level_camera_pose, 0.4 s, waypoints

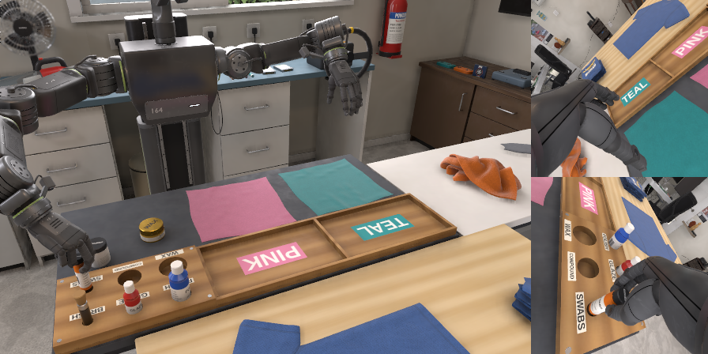R -364 523 593, 0 100 0, 95 0 -30, 15, tips 13 25 104, 20 53 105, 6 51 106, -8 35 47, -18 35 43. L 194 371 1046, 0 100 0, -37 0 93, 81, tips 13 10 103, 18 -89 104, 3 -90 105, -11 -90 102, -24 -88 86. Base. Camera 618, 0 49 87, 100 1 0
R409631398500600500595500470015t500500500i500500500m500500500r500500500l500500500 L549593512500600500463500593081t500500500i500500500m500500500r500500500l500500500 B500500500

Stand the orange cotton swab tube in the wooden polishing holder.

R409637398500600500595500470000t501518494i499492498m499490496 L548593511500600500463500593081
